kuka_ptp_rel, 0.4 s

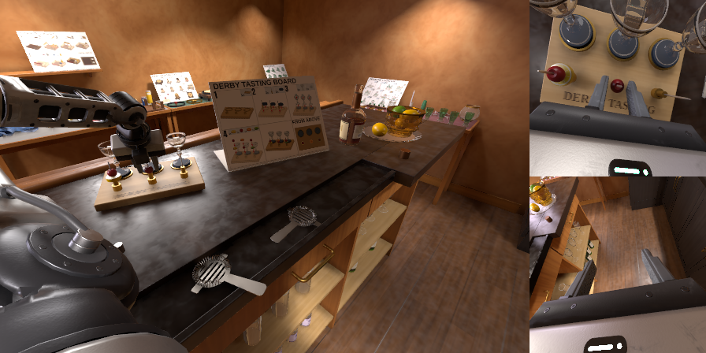R joints 112 64 -91 120 63 -64 -124, 530 -232 247, 84 12 -53, 14 -99 0, 76. L joints 43 118 -64 92 -95 54 58, 250 722 76, 16 47 -87, 94 -33 0, 31. Torso joints 484. Base. Head 48 30. Camera 101 67 382, 58 64 -50, 74 -67 0

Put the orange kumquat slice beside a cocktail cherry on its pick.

L: PTP_REL {A1 -0.31, A2 2.78, A3 8.31, A4 -0.90, A5 4.03, A6 7.81, A7 -4.33}
